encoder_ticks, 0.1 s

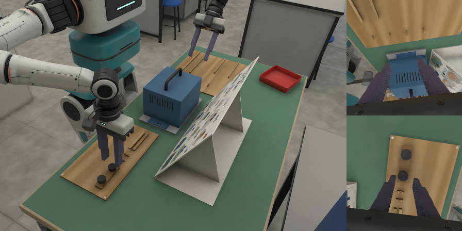R joints 110 78 -122 116 -94 79 -55, 375 -396 50, 0 -5 -100, -100 -3 0, 38. L joints 84 79 -90 121 118 -60 124, 368 188 127, 2 -64 -77, 100 3 0, 60. Torso joints 388. Base. Camera 770 -787 686, -35 68 -65, 87 50 5
3302,2938,660,3368,976,2948,1427,38,3004,2946,1027,3428,3395,1368,3461,60,388,0,0,2048

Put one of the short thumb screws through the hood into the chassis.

3282,2930,655,3359,965,2925,1430,38,3004,2945,1027,3427,3395,1368,3461,60,388,0,0,2048
